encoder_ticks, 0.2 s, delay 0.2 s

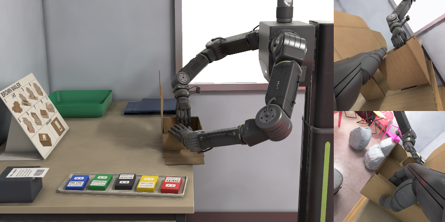R joints 72 49 -102 98 119 -43 -65, 430 -112 848, -8 10 -99, -5 99 11, 18, tips 14 23 104, 17 54 104, 4 54 104, -11 55 102, -25 57 92. L joints 17 47 -46 92 133 -38 -87, 440 109 822, 8 -63 -78, -38 70 -61, 25, tips 42 -88 63, 22 -122 80, 4 -129 86, -15 -121 82, -33 -103 71. Torso joints 747. Base. Camera 437 1910 1425, 4 -97 -25, -100 -4 -2
2871,2604,888,3164,3401,1563,1304,18,14,23,104,17,54,104,4,54,104,-11,55,102,-25,57,92,2244,2585,1521,3095,3566,1614,1057,25,42,-88,63,22,-122,80,4,-129,86,-15,-121,82,-33,-103,71,747,0,0,2048

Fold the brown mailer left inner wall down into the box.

2993,2580,850,3231,3319,1598,1480,39,12,12,104,17,67,105,4,67,105,-11,68,102,-24,69,91,2264,2794,1485,3239,3542,1633,1121,25,46,-87,62,22,-121,81,4,-128,86,-15,-121,82,-34,-103,71,747,0,0,2048
